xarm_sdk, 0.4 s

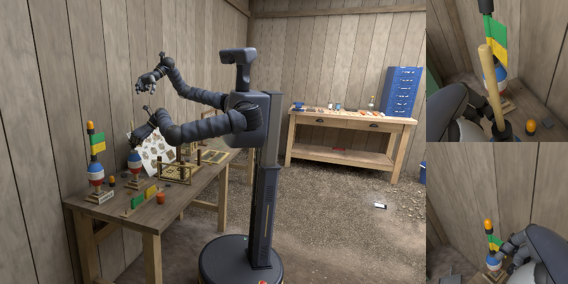R 539 -56 1295, 5 64 -77, 100 -8 0, 33, tips 15 14 124, 15 79 125, 7 44 74, -10 40 66, -21 39 60. L 615 -89 1012, 39 -33 -86, -64 -77 1, 10, tips 18 -30 124, 16 -64 125, 7 -45 63, -10 -43 56, -22 -42 51. Base. Camera 376 1264 1428, -14 -95 -29, -99 14 2
right.set_servo_cartesian([539.5, -55.8, 1295.2, -179.7, -40.1, 84.9])
right.set_gripper_position(292)
right.move_thumb(14.9, 13.6, 124.1)
right.move_index(15.3, 79.2, 125.4)
right.move_middle(6.5, 43.8, 74.2)
right.move_ring(-9.7, 40.1, 66.2)
right.move_little(-21.1, 38.8, 59.7)
left.set_servo_cartesian([615.3, -89.5, 1012.2, 179.5, -30.5, -39.8])
left.set_gripper_position(88)
left.move_thumb(18.2, -29.7, 123.8)
left.move_index(16.1, -64.5, 125.2)
left.move_middle(6.6, -44.8, 63.0)
left.move_ring(-10.4, -43.1, 55.9)
left.move_little(-22.2, -41.8, 50.6)
base.move(0.0, 0.0, 0.0)

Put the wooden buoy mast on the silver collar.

right.set_servo_cartesian([539.4, -55.7, 1295.2, -179.7, -40.1, 84.9])
right.move_thumb(14.3, 14.2, 124.1)
right.move_index(15.3, 79.4, 125.4)
right.move_middle(6.5, 43.9, 74.0)
right.move_ring(-9.7, 40.1, 65.9)
right.move_little(-20.9, 38.8, 59.7)
left.set_servo_cartesian([615.7, -91.0, 1011.9, 179.6, -30.6, -39.8])
left.set_gripper_position(0)
left.move_thumb(21.1, -61.8, 109.7)
left.move_index(21.0, -31.5, 110.1)
left.move_middle(6.6, -44.9, 63.0)
left.move_ring(-10.5, -43.3, 55.8)
left.move_little(-21.8, -41.7, 50.5)
